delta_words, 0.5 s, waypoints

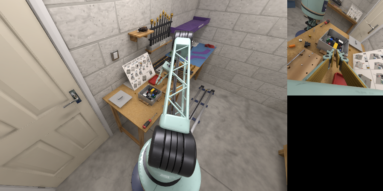R 153 732 874, -56 54 -63, -83 -36 43, 7. Base. Head -51 47. Camera 1652, 0 73 68, 100 0 0

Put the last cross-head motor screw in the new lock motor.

R left 25 up 29 near 43 tipaway 20 ccw 26 tipleft 6 close 7 B500500500
